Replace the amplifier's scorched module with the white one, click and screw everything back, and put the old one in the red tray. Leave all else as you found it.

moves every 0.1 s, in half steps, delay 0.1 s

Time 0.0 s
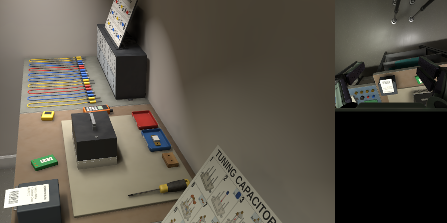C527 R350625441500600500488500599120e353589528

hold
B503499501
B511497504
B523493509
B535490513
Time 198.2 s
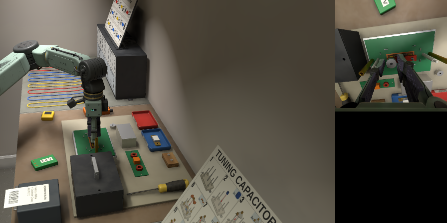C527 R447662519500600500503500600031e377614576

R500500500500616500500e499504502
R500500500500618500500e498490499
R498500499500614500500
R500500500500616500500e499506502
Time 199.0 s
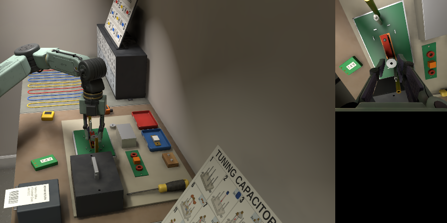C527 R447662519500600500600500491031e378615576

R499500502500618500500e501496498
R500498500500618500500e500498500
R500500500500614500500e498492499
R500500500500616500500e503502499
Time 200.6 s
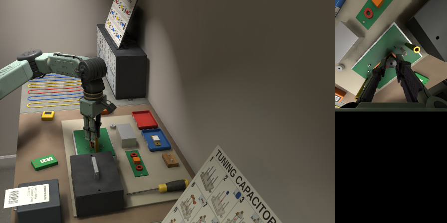C527 R447662519500600500456500410023e379621576

R500500500500406500500
R498500499500386500500e492470499
R498500499500382500500e490464498
R498500499500384500500
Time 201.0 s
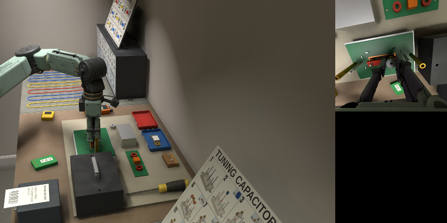C527 R447662519500600500534500406023e378615576

R500500500500384500500e491466496
R501500498500384500500
R501500498500380500500e489462495
R500500500500380500500
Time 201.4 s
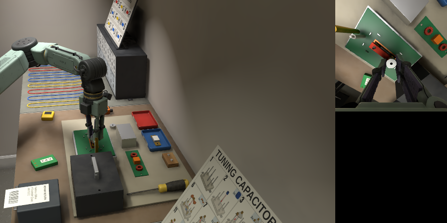C527 R447662519500600500594500467023e376607575

R500500500500382500490e489456491
R501500498500382500500
R501500498502382501500
R501500498500380500500e499492497
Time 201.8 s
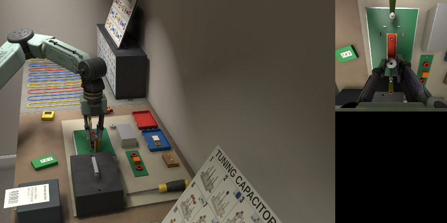C527 R447662519500600500585500552023e374599573

R500500500500382500500
R500500500500382500500e502504501
R500500500502382501500
R500500500500382500500e504508502
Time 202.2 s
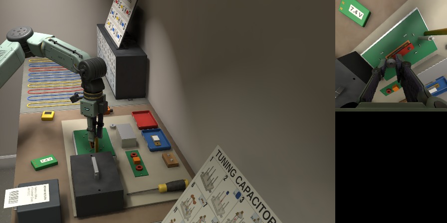C527 R447662519500600500513500599023e374598572

R500500500500390500500
R500498500500432500500
R500494500500478500500
R500494500500496500500
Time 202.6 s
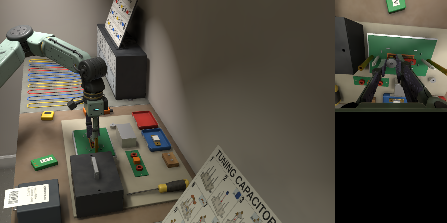C527 R447662519500600500461500592023e374598572

hold
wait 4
R500502500
hold
hold
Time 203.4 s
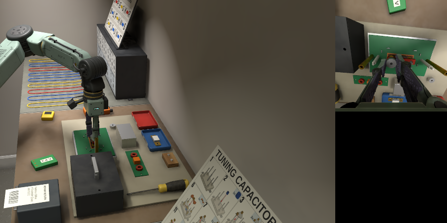C527 R447662519500600500461500592023e374598572

hold
R500476500
R498452504500504500500
R486440522500522500500
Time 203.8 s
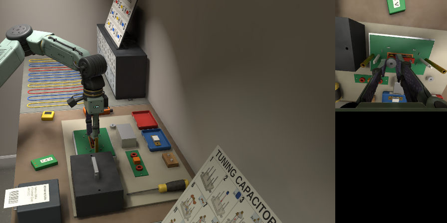C527 R447656519500600500462500593023e373596572

R474440545500544500500
R460460572500570500500e436530518
R450486590499588502500e424552524
R446500594499594502500e423564521
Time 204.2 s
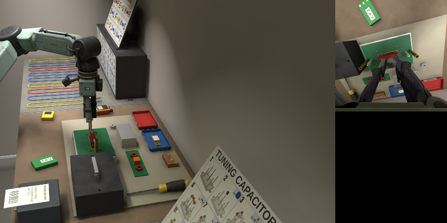C527 R438648534500600499510501599023e360603576

R446502594502594501500e426564516
R444502598502594501500e427554508
R446504594502592501500e424518495
R448514591502592501500e411482483
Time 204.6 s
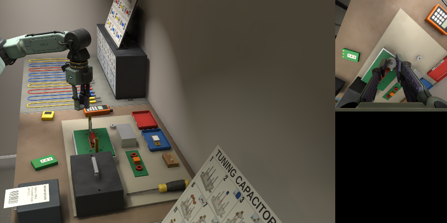C527 R426648554500600499572500569023e343613577

R451528583502584501500e417462475
R466560559502560501500e439476480
R484590526500528500500e467516495
R497606507e485542504
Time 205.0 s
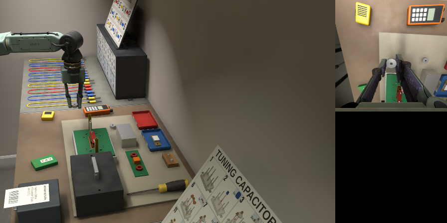C527 R419661567499600499595501532023e330610574

R499604502e495550507
R498580499e496540505
R500550500
R501520498
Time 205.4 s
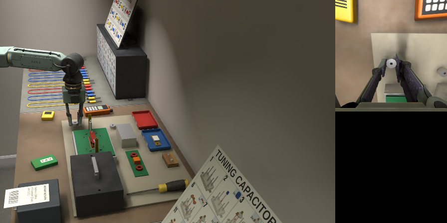C527 R419678567499600499595501531023e329619575

R501506498
hold
hold
R500502500500500500510
R500502500500500500508
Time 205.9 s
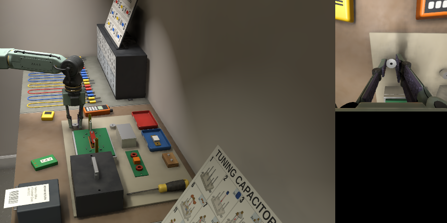C527 R419679567500600500595500531023e329619575

hold
hold
R500478500
R500436500
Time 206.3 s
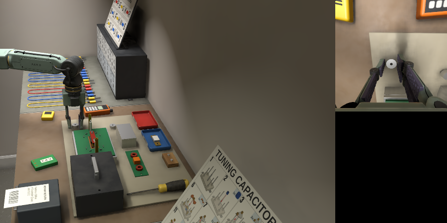C527 R419678567500600500595500531031e329619575

R500402500e501450494
R501394498e506442492
R507402490500500500497e514448493
R521420468e529454497
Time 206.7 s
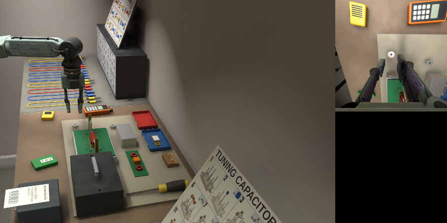C527 R419656566500600500595500531030e330608573

R535446443e548458501
R549476423e563470505
R555494413e574476506
R556500411e577476503
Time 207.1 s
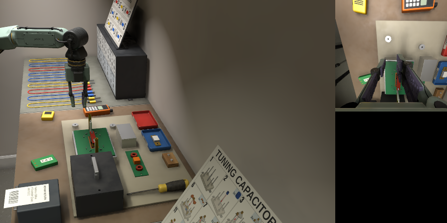C527 R429648551500600500595500531028e343600574

R556502406e583476499
R555502408e587478494
R551516417e583490495
R541546435e567504496
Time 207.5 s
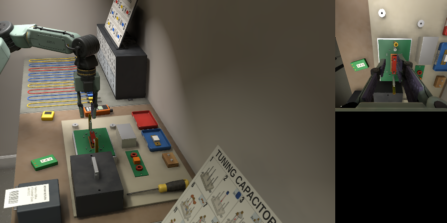C527 R441650532499600501595500531028e362596573

R527554457
R512530481
hold
hold
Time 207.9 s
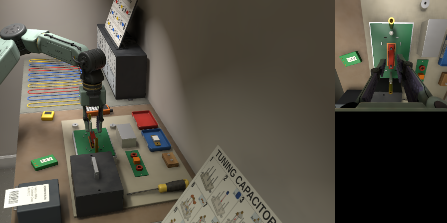C527 R445657526499600500595500531028e368597573

R499500502
hold
R500502500
R500514500500502500500
R499530502
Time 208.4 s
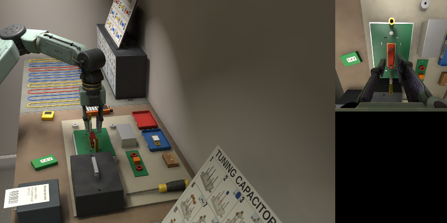C527 R445658526500600500595500531028e368598573

R501538503
R500538500e500510504
R500524500e501506503
R500508500e499502502
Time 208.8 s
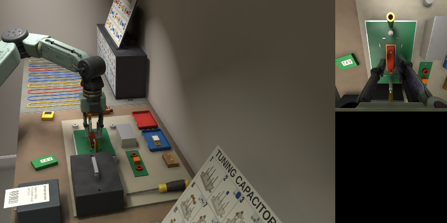C527 R445665526500600500595501530028e368601574

hold
hold
R500500500500500500481
hold
hold
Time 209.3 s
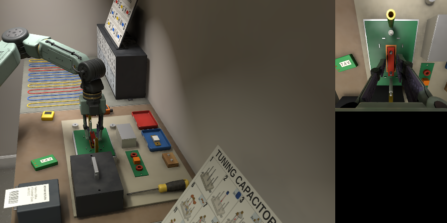C527 R445666526500600500595500530026e368601574

hold
hold
hold
hold
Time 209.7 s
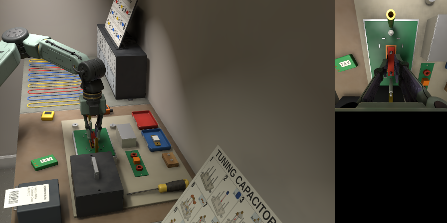C527 R445666526500600500595500530015e368601574

hold
hold
hold
R500476500
R499450502
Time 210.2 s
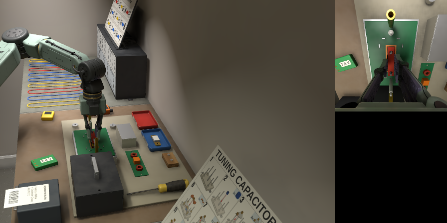C527 R445664526500600500595500530015e368600574

R497424512e484468491
R493416527e474466491
R481444559e454490500
R471478592e437514510
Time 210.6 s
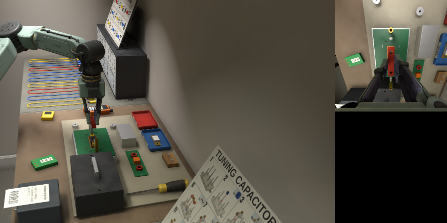C527 R443649533500600500595500530015e362595573

R467496608e430524511
R466504608e436522507
R469514602e446524505
R473530593e455528504
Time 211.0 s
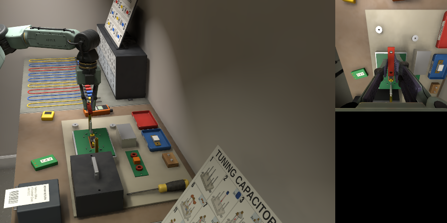C527 R435649556500600499595500530015e348601575

R482564562e466538507
R491594526e483546510
R497608507e493550510
R499606502e496550509
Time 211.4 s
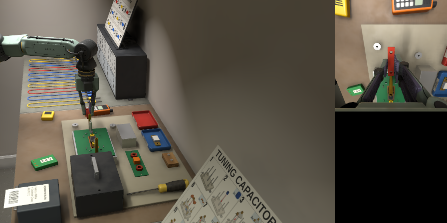C527 R433664564500600500595501530015e344608576

R501578498
R501546498
R500520500
R500506500
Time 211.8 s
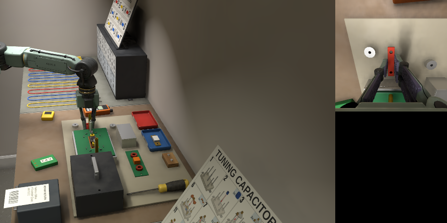C527 R433679564500600500595500530015e343617578

hold
hold
R500502500500500500513
hold
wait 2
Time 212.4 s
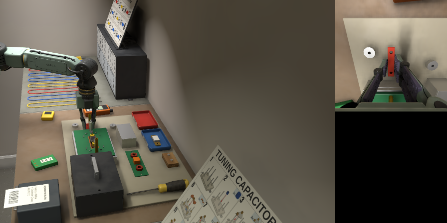C527 R433680564500600500595500530023e343617578

hold
hold
R500476500
R500436500e498464495
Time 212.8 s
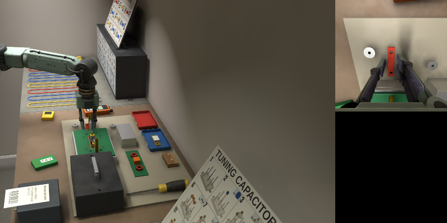C527 R433679564500600500595500530028e343616578

R500408500e501452492
R500400500e504452491
R504404491500496500497e508452491
R508412477500492500500e516452489
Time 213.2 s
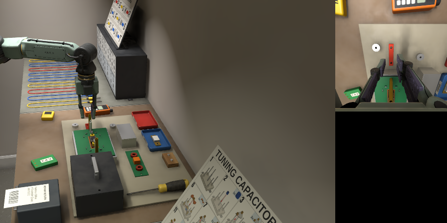C527 R433659564500600500595500531028e344605576

R514438452499484502500e524456491
R522472424499472502500e536462492
R527496407500466500500e544468493
R529504403500466500500
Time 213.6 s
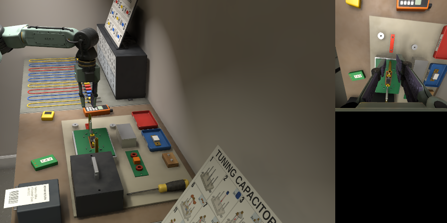C527 R437649552500600500589500545025e351597574

R524520414498470499500e555510504
R519548436498476499500e548534510
R513552460498484499500
R505528483
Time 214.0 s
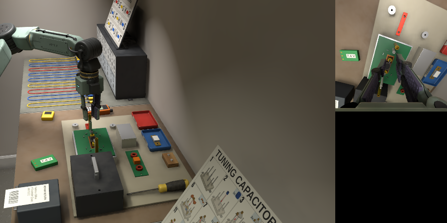C527 R441655535500600500578500563025e361600575

hold
hold
R500500500
R500512500
